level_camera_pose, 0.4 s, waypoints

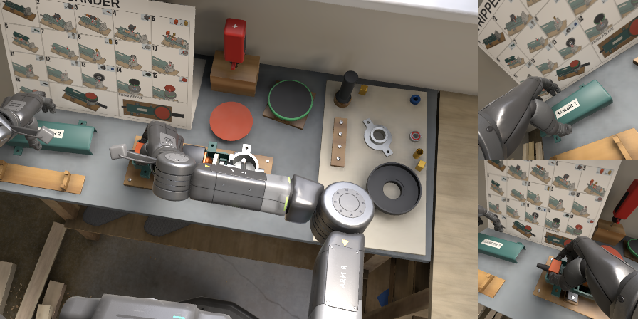R -202 1057 432, -49 87 7, 17 2 99, 17, tips 16 25 124, 15 68 125, 6 45 63, -10 43 56, -22 42 51. L -429 1080 495, 0 100 -1, -12 -1 -99, 76, tips 15 -1 125, 24 -92 126, 7 -92 126, -10 -40 66, -21 -39 59. Base. Camera 1143, 0 93 36, 100 0 0
R449764358451587507517502599017t500500500i500500500m500500500r500500500l500500500 L393770374500600499488499401076t500500500i500500500m500500500r500500500l500500500 B500500500

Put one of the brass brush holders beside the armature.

R450764358451587507517502599021t500497500i500504500m500499504r500499502l500500502 Lr500500499
